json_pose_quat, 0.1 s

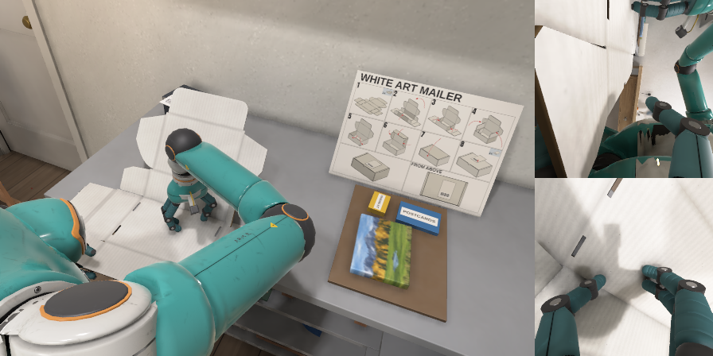R 454 -36 819, 2 5 -100, -71 71 2, 50, tips 0 -34 145, 12 33 146, -12 33 146. L 261 98 820, 7 -98 -18, 2 -18 98, 60, tips 0 39 145, 12 -38 147, -12 -38 147. Base. Camera -47 -401 1503, 71 24 -67, 37 -93 5
{"right": {"position": [0.454, -0.036, 0.819], "rotation": [0.020, -0.383, 0.923, 0.020], "gripper": 0.050, "thumb": [0.000, -0.034, 0.145], "index": [0.012, 0.033, 0.146], "middle": [-0.012, 0.033, 0.146]}, "left": {"position": [0.261, 0.098, 0.820], "rotation": [0.641, 0.767, 0.029, 0.020], "gripper": 0.060, "thumb": [0.000, 0.039, 0.145], "index": [0.012, -0.038, 0.147], "middle": [-0.012, -0.038, 0.147]}, "base": [0.000, 0.000, 0.000]}

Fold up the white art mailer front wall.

{"right": {"position": [0.451, -0.036, 0.807], "rotation": [0.014, -0.384, 0.923, 0.030], "gripper": 0.051, "thumb": [0.000, -0.035, 0.147]}, "left": {"position": [0.264, 0.098, 0.822], "thumb": [0.000, 0.040, 0.145], "middle": [-0.012, -0.038, 0.146]}}
